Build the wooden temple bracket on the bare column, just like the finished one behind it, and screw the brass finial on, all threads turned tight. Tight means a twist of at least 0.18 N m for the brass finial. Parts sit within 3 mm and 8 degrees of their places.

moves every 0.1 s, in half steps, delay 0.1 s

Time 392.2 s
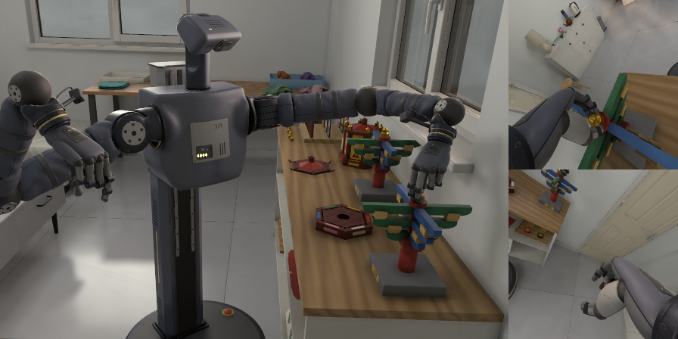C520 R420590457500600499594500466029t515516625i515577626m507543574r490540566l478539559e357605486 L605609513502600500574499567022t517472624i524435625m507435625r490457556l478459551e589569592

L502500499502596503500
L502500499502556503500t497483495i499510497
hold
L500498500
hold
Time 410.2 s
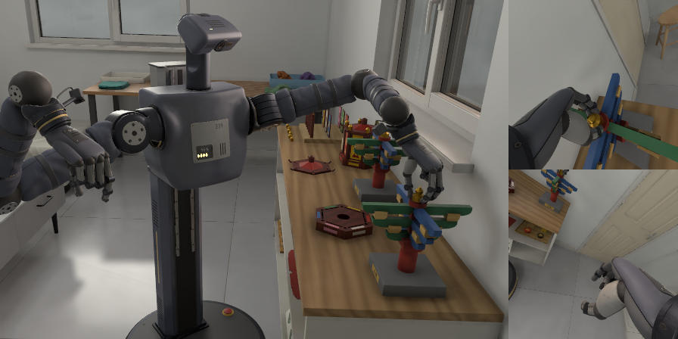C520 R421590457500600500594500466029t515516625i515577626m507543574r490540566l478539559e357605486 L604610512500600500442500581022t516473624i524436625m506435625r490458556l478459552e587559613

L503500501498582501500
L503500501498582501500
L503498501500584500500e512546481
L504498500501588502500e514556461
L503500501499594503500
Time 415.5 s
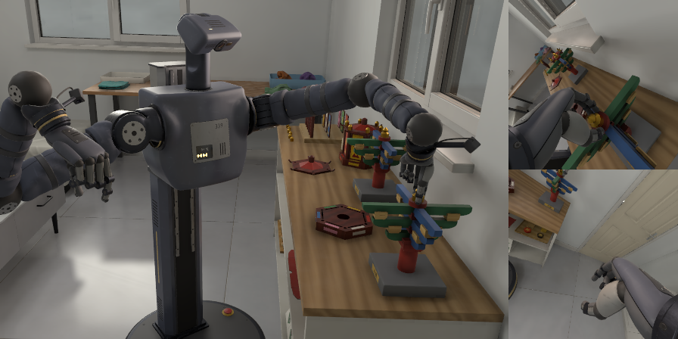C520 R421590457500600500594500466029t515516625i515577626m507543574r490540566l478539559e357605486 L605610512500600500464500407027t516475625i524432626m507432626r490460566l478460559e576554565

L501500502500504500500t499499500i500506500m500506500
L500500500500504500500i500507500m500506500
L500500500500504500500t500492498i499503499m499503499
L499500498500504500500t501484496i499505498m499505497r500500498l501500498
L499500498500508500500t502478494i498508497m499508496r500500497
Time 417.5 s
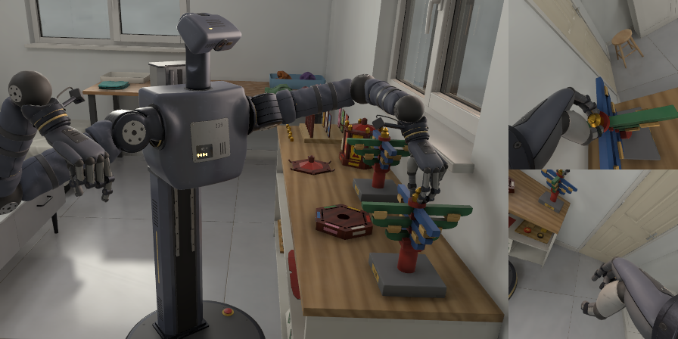C520 R420590457500600500594500466029t515516625i515577626m507543574r490540566l478539559e357605486 L604610512501600500483500599022t516473625i524436626m506436625r490457556l478458551e588564615

L502500499501586502500e511546465
L503500501501596502500
L503500501501602502500
L503502501501606502500
L503502501501608502500
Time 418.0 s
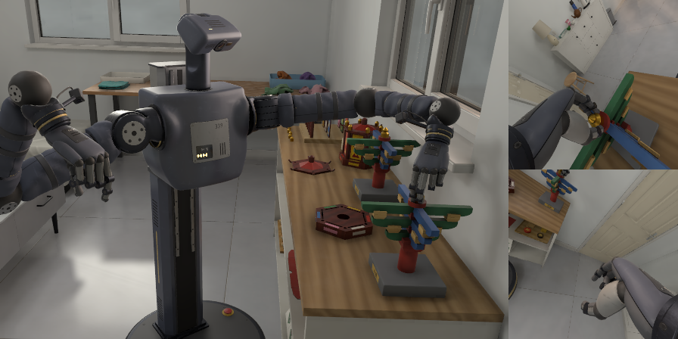C520 R420590457500600499594500466029t515516625i515577626m507543574r490540566l478539559e357605486 L605610513501600500567499574022t516472625i524436626m506436626r490457556l478458551e590572599

L502502499502610503500e477496366
L502500499502594503500
L500500500503550501500t497481494
hold
hold
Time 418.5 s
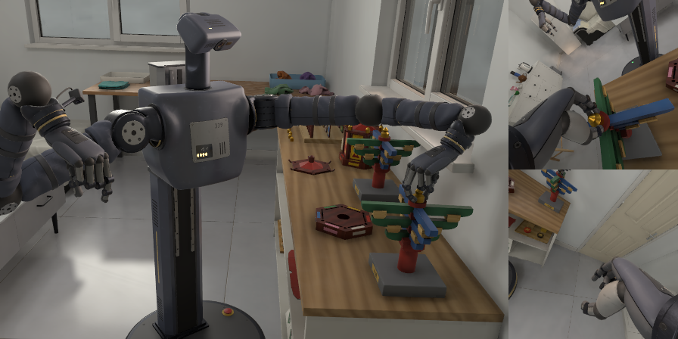C520 R420590457500600500594500466029t515516625i515577626m507543574r490540566l478539559e357605486 L605610513500600499598500521022t516472625i524435626m506435626r490457556l478458551e586571577

L500500500501502502500
hold
hold
L502500499502490499500t498489497i499507498m500506498
L502500499502476499500t500498500i500501500m500501500
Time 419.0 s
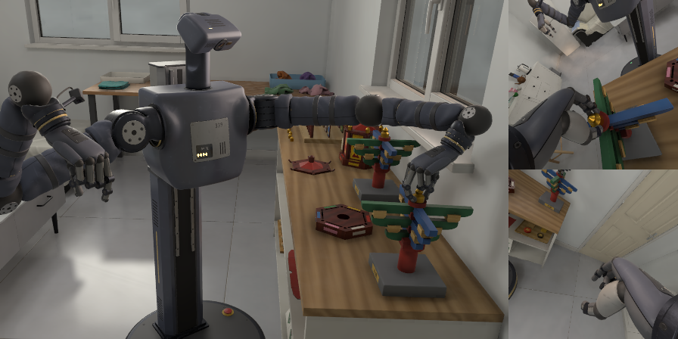C520 R420590457500600500594500466029t515516625i515577626m507543574r490540566l478539559e357605486 L605610513500600500597500522022t515472625i524435626m506435626r490457556l478458551e586571577

L502500499500446500500t500501500i500499500m500499500e517498567
L501502497501418502500t501503500i499498500m500498500
L500502500501404502500t500503500i499497500m500497500
L500502500499400503500t500506499i499493499m500495499r500501501l500501501e508496610
L500502500499400503500t500505500i500492499m500493499r500501502
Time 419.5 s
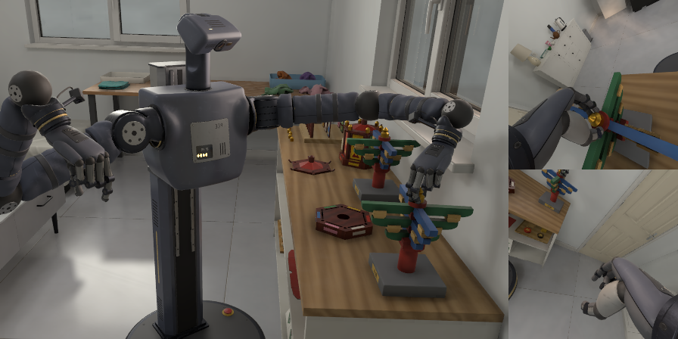C520 R421590457500600500594500466029t515516625i515577626m507543574r490540566l478539559e357605486 L605610513501600500559499581031t515476625i523430626m506430626r490457556l478459551e590571601

L497502499499400503500i500496499m500494499r500502506l500501504
L497500499498406501500t500501500m500498500r500501504
L497498499498412501500i500502500m500501500l501501506
L499500498500414500500i500501500m500502500r500502503l501500503e494476520
L499500498500414500500r500502503l500500503
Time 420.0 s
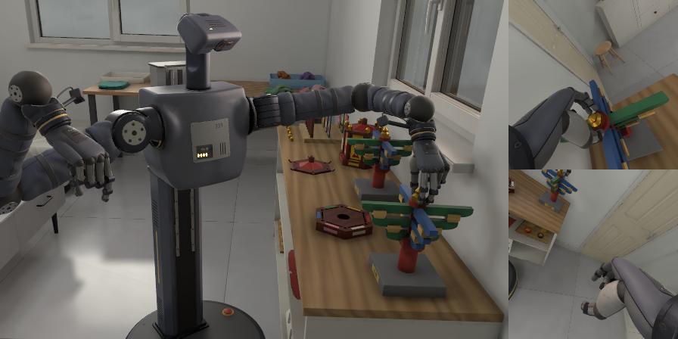C520 R421590457500600500594500466029t515516625i515577626m507543574r490540566l478539559e357605486 L605610513500600500476500597038t515479624i524427625m506426625r490460562l478460557e589567615

L499498498500412500500r500501503l500500502
L500500500500408500500
L502500499500404500500r500499501e498472447
L502500499500402500500r500499501
L502500499500400500500r500499501l501501501e492466421
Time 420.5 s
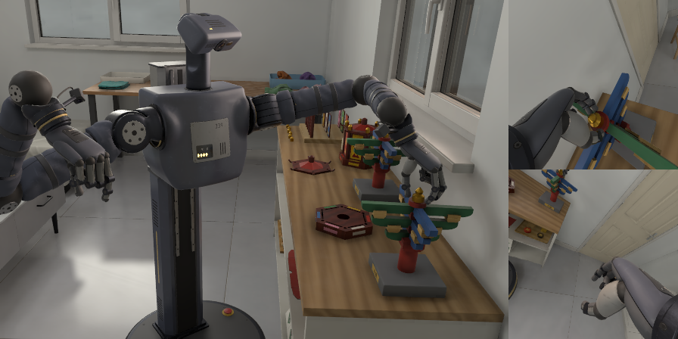C520 R421590457500600500594500466029t515516625i515577626m507543574r490540566l478539559e357605486 L605610513500600500410500545037t515479624i524427625m506427625r490460565l478460559e588560605

L500500500502400499500
L500500500503402501500
L499500498501402502500e481488406
L499500498503420501500
L498500501503458501500
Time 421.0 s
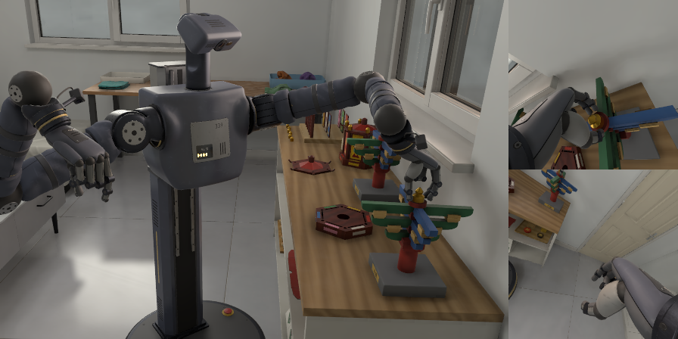C520 R421590457500600500594500466029t515516625i515577626m507543574r490540566l478539559e357605486 L605610512500600500408500460037t515479624i524427625m506427625r490460566l479461560e584556583

hold
hold
hold
L501502497500502500500t500495500i500504500m500505500
L501502497500504500500
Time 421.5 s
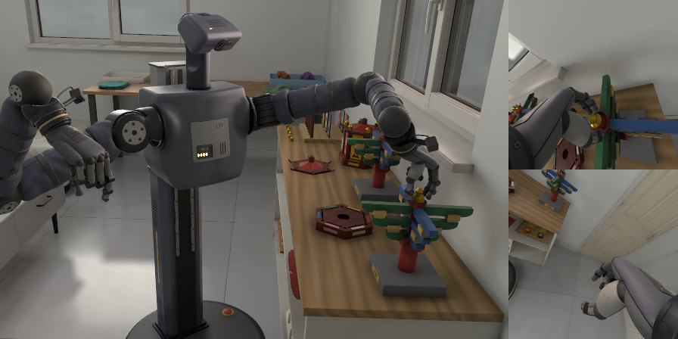C520 R421590457500600500594500466029t515516625i515577626m507543574r490540566l478539559e357605486 L605610512500600500410500455035t515478624i524428625m506428625r490460566l479461560e584556581

L500500500500504500500t500495500i500504500m500505500
L500500500500504500500t500496500i500504500m500499500
L500500500500504500500t500501500i500504500m500499500
L500500500500504500500i500505500
L500500500500504500500i500505500
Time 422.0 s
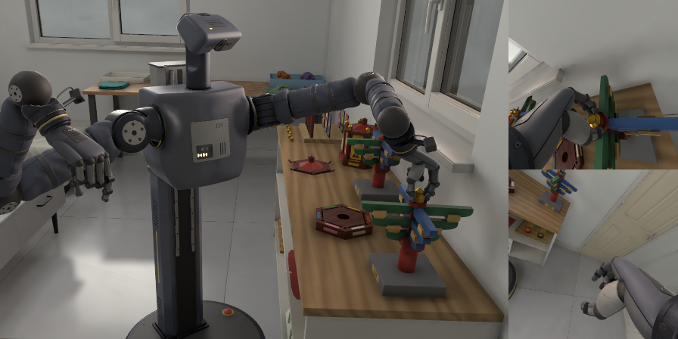C520 R420590457500600500594500466029t515516625i515577626m507543574r490540566l478539559e357605486 L605610512500600500409500459029t515476625i524434625m506429625r490460566l479461560e584556582

L498500501500512500500t500497500i500501500m500501500
L498500501500546500500t501491498i500502499m500504499r500500499l500499498
L500500500498582501500r500500498l500500498e517506574
L501500502498598501500t500492498i499504499m500504499r500500497l500500497
L502500503500602500500t498492498i499505499l500500497e514520592
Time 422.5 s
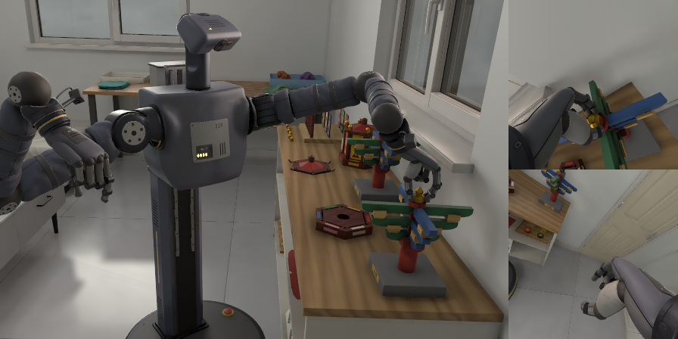C520 R420590457500600500594500466029t515516625i515577626m507543574r490540566l478539559e357605486 L604610512500600500401500510024t518472624i524435625m506433625r490460564l479461558e587557596

L502500503500604500500t497491498m500503499r500499498
L502500503500598500500t497490498r500499498l501499498
L505500504498576501500t497488497i500504499m500504499r500499498e502520553
L507500503498552501500t497487497i499506499m500505499r500499498l500499498
L505500501499542498500t496486496i499506498m500505498r500499498
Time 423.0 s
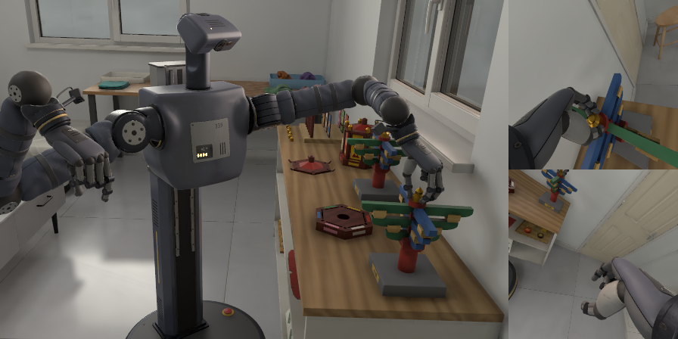C520 R420590457500600500594500466029t515516625i515577626m507543574r490540566l478539559e357605486 L604610512500600500436500577022t518472624i524436625m506434625r490459560l479460554e588563612

L505500501500538500500t495485496i499507498m500505498r500499498
L507500503498522501500t496484495m500506498r500499498l500499499
Lt495483495i499507498l500499499
Lt495481494i499508498m500507498r500500498l500499498
L507500500500500500500
